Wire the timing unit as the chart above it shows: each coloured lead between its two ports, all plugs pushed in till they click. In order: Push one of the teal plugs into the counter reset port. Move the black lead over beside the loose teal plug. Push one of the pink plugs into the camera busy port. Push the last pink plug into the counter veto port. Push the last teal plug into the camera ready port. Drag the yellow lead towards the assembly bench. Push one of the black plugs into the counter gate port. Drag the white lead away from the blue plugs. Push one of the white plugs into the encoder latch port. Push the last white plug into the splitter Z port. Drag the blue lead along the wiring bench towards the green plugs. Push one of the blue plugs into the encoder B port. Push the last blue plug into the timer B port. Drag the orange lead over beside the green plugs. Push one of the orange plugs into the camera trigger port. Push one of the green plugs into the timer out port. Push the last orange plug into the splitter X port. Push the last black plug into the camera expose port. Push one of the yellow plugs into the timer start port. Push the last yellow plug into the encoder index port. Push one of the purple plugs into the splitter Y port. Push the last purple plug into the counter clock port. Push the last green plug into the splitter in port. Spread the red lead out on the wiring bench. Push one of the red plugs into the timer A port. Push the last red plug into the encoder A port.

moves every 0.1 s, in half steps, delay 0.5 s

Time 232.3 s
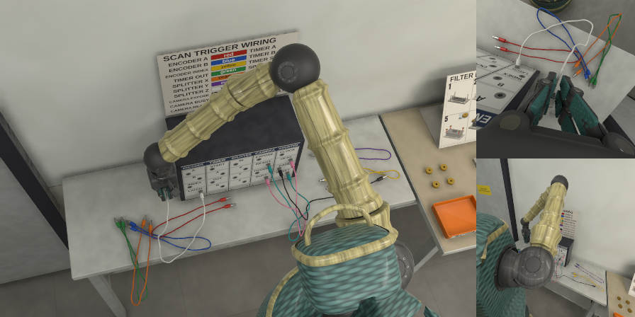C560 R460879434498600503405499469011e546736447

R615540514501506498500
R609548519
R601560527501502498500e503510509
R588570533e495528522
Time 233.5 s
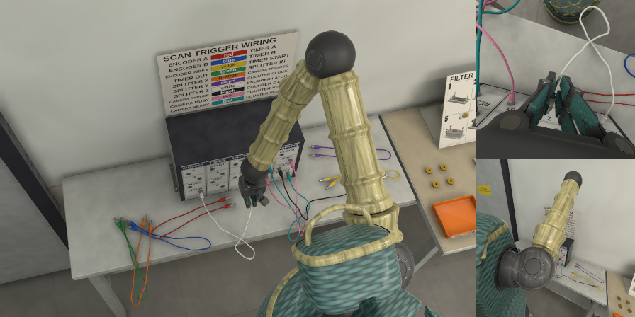C560 R524910444499600503403499477011e560740457

hold
hold
hold
hold
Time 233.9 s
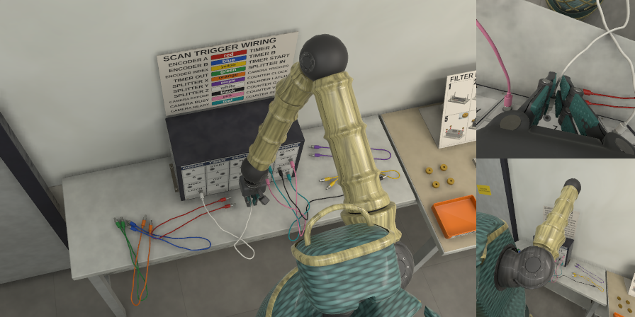C560 R524915447499600504403500477011e559743458

R497498503496500499500
R491496508494500498500
R491498510496500501500e488494492
R495498509
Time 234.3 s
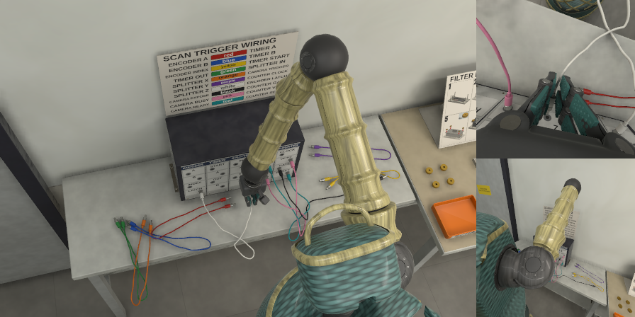C560 R524915447499600504403500477011e559743458

R497498510
R496500511
R496500513
R495500515
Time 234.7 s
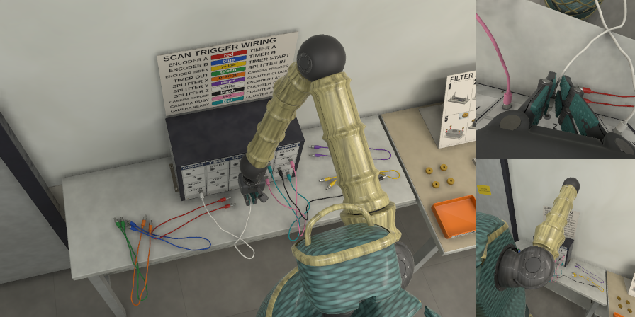C560 R522914448500600501403500477011e557742457

R495500517
R495500517
R495502515506500500500
R496504511508500500500
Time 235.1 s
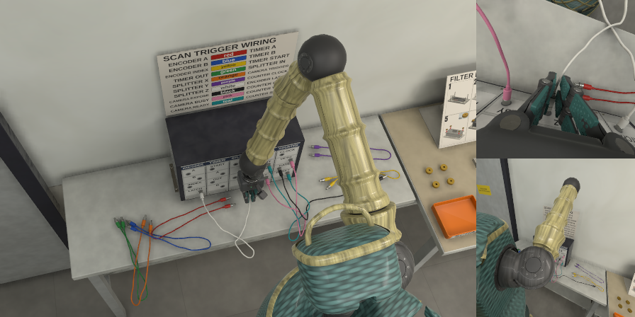C560 R522914451499600501403499477011e558742457

R496502507
hold
R498500508501498502500
hold
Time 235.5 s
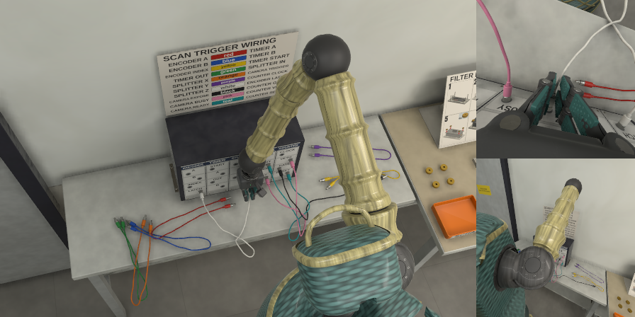C560 R522914453499600502403499476011e557742457

hold
R498500506
R499500504502500501510
hold
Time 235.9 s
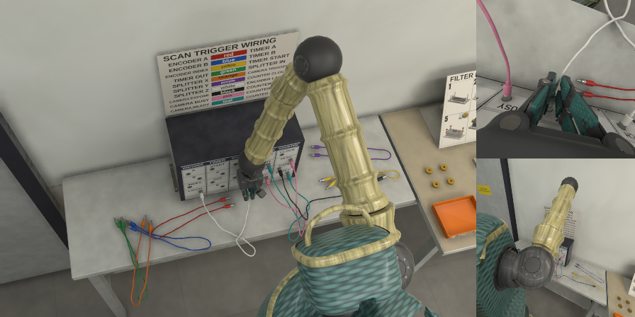C560 R521914453499600503403499477011e555742456

hold
R498500499
R499498498
R502492494
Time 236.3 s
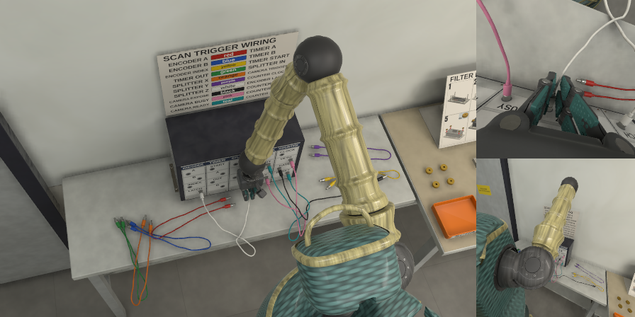C560 R521915453498600503403499477013e555742456

R504482489
R504468480
R503454470
R494432456500498500500e525444466
